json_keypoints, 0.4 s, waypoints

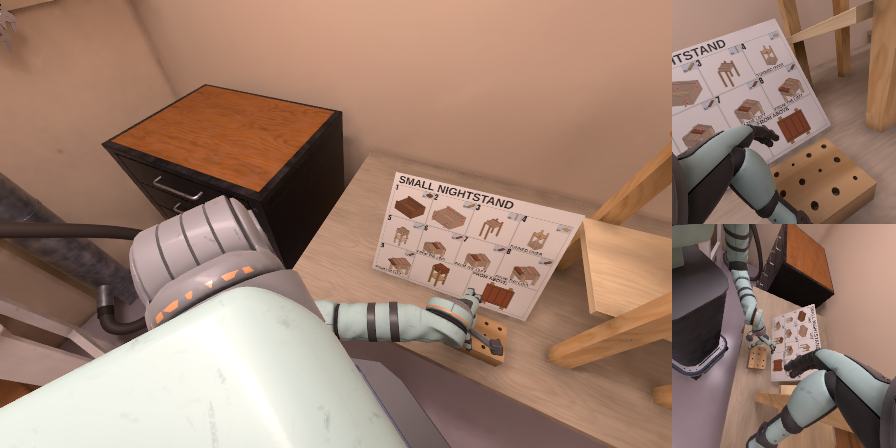R 430 -132 1216, -4 -35 -94, 14 93 -35, 81, tips 13 -10 104, 18 89 104, 3 89 105. L 424 80 803, 21 -36 -91, -87 -50 0, 81, tips 13 21 97, 18 -99 97, 3 -101 98. Base. Head 56 49. Camera 64 65 1442, 32 55 -77, 83 -55 -5
{"right": {"points": [434.9, -89.3, 1327.8, 423.4, -178.1, 1233.4, 437.2, -85.0, 1197.8], "thumb": [12.8, -9.6, 103.5], "index": [17.5, 88.9, 104.1], "middle": [2.9, 88.8, 105.1]}, "left": {"points": [399.3, 123.6, 912.0, 380.8, 55.1, 802.9, 468.0, 105.2, 803.0], "thumb": [12.9, 21.1, 96.9], "index": [17.9, -99.5, 97.3], "middle": [3.3, -101.1, 97.5]}, "base": [0.0, 0.0, 0.000], "head": [0.985, 0.852]}

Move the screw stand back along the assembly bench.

{"right": {"points": [434.8, -89.5, 1327.5, 423.4, -178.3, 1233.1, 437.2, -85.2, 1197.5], "thumb": [12.7, -9.7, 103.8], "index": [17.5, 89.0, 104.9], "middle": [2.9, 88.7, 105.1]}, "left": {"points": [403.7, 116.6, 894.2, 385.1, 48.1, 785.2, 472.3, 98.2, 785.2], "thumb": [12.9, 23.7, 95.6], "index": [18.0, -102.4, 96.0], "middle": [3.3, -103.2, 97.6]}, "base": [0.2, 0.1, 0.000]}
